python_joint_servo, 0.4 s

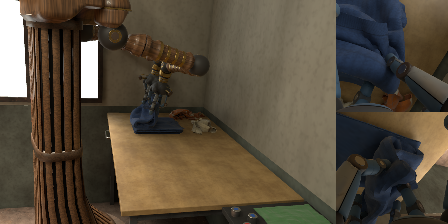R joints 11 75 -98 96 84 -76 -54, 525 169 974, -17 14 -97, -74 63 22, 7, tips 0 -15 176, 116 0 177, -2 12 175, -115 0 177. L joints 61 87 -109 108 83 -85 9, 575 379 984, -17 14 -98, -74 63 22, 4, tips 0 -4 177, 116 0 177, 4 -28 177, -116 0 177. Torso joints 453. Base. Camera -386 -1558 1484, 49 83 -26, 87 -49 7
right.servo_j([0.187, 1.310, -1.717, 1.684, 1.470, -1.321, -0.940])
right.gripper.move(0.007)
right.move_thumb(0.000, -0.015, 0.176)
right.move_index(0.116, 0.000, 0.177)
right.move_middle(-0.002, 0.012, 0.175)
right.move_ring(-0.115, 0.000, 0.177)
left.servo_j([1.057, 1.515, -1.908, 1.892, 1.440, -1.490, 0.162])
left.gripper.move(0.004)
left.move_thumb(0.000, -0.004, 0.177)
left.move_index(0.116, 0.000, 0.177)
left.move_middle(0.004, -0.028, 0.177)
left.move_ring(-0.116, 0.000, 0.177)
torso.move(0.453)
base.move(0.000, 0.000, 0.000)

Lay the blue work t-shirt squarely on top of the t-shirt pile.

right.servo_j([0.193, 1.294, -1.717, 1.659, 1.471, -1.310, -0.965])
right.gripper.move(0.000)
right.move_thumb(0.000, -0.007, 0.171)
right.move_index(0.116, 0.000, 0.176)
right.move_middle(0.000, 0.000, 0.168)
left.servo_j([1.029, 1.505, -1.917, 1.856, 1.435, -1.498, 0.159])
left.gripper.move(0.000)
left.move_thumb(0.000, -0.013, 0.172)
left.move_index(0.115, 0.000, 0.177)
left.move_middle(0.000, -0.014, 0.170)
